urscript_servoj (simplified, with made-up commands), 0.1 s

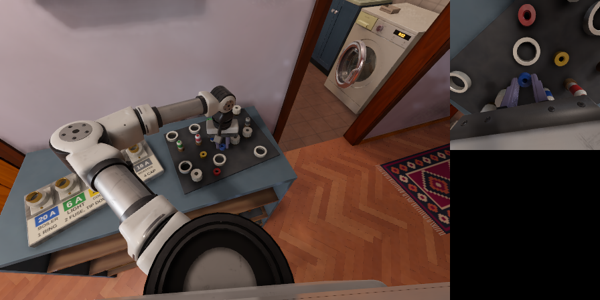R joints -53 92 98 113 91 82 120, 694 -23 846, 0 1 -100, 0 100 1, 26. Torso joints 636. Base. Camera 244 -5 1419, 60 -4 -80, -6 -100 0
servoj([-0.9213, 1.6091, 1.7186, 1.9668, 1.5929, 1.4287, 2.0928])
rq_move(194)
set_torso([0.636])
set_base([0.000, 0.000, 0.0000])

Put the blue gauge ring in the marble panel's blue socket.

servoj([-0.9627, 1.6660, 1.6430, 1.9898, 1.5137, 1.4740, 2.0843])
rq_move(217)
